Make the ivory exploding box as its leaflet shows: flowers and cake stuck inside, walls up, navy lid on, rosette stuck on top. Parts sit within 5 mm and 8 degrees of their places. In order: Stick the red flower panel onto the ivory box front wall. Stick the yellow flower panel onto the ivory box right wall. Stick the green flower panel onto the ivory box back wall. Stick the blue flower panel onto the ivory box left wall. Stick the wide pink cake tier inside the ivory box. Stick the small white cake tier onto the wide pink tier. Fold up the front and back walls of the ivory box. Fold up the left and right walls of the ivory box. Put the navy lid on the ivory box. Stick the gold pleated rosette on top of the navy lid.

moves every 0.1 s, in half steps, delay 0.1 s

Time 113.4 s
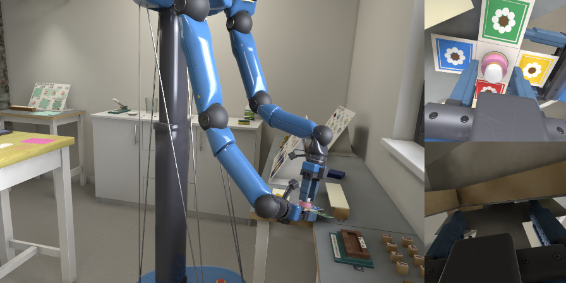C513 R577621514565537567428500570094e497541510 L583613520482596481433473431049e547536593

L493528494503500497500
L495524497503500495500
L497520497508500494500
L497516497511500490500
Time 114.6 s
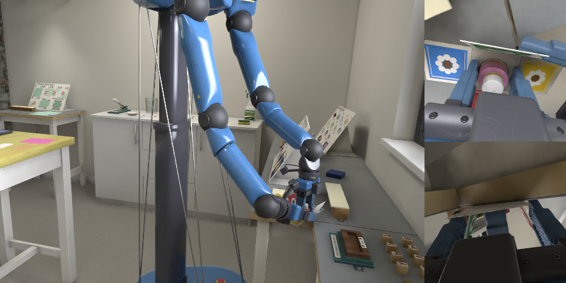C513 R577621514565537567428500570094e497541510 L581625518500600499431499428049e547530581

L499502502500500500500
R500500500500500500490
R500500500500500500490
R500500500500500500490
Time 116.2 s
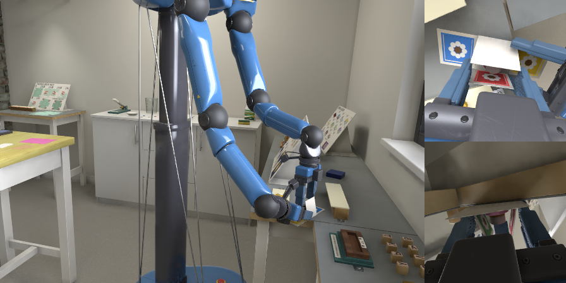C513 R577621514565537567428500570065e497541510 L581611518500600500430500428073e544533586

L502474501502526501500
R500500500500500500497 L502492501502552501500
L500498500500576500500
L500498500500592500500
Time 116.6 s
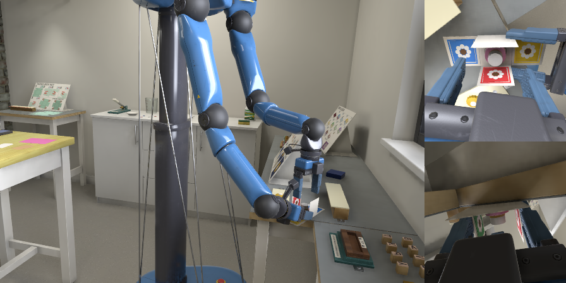C513 R577621514565537567428500570068e497541510 L581607518500600500413500450084e543534587

R500498500500500500496 L500500500500600500500
R500498500500500500509 L500500500500600500500
L500500500500598500500
L500500500500594500500
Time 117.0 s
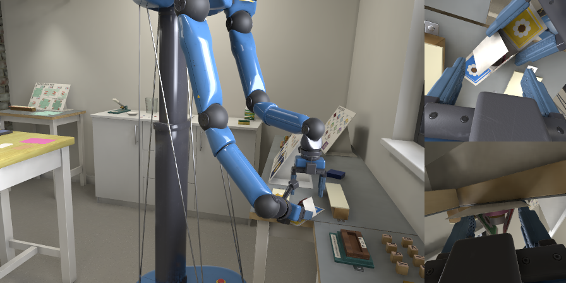C513 R577621514565537567428500570064e497541510 L581607518500600500403500524084e543534587

L500500500500576500500
L500498500500554500500
L500498500500528500500
hold
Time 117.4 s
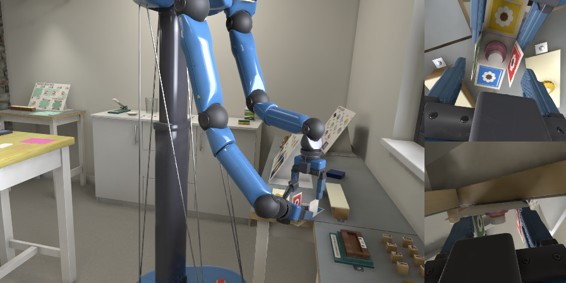C513 R577621514565537567428500570067e497541510 L581607518500600500427500569084e543534587

hold
L499500502500500500500
hold
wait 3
L500518500
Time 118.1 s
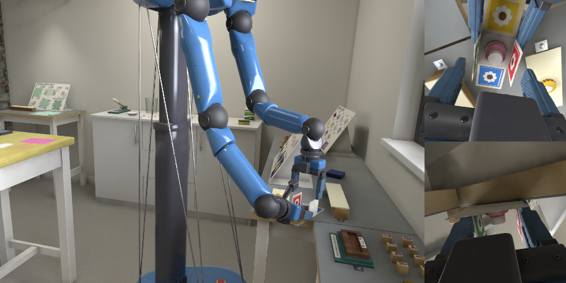C513 R577621514565537567428500570067e497541510 L581607518500600500428500570084e543534587

L500536500
L500544500
L500548500
L499548502
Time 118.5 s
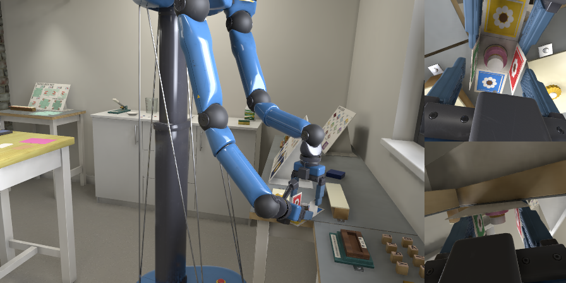C513 R577621514565537567428500570067e497541510 L581613518500600500428500570084e544533586

L500542500
L500532500
L500522500
L499516502
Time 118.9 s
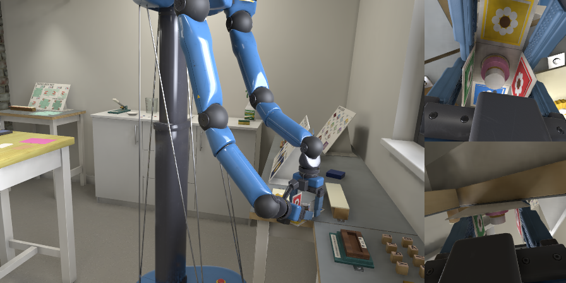C513 R577621514565537567428500570067e497541510 L581623518500600500428500570084e546530582

L500512500
L501506498
L500504500500500500482
hold
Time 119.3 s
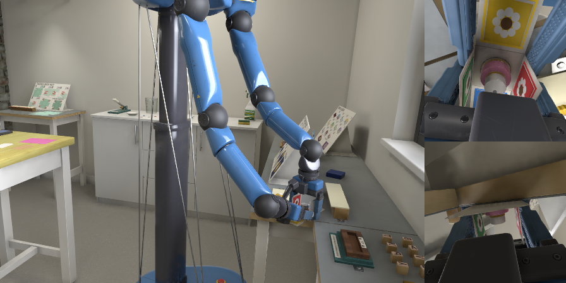C513 R577621514565537567428500570067e497541510 L581625518500600500428500570084e547529580

hold
hold
hold
hold
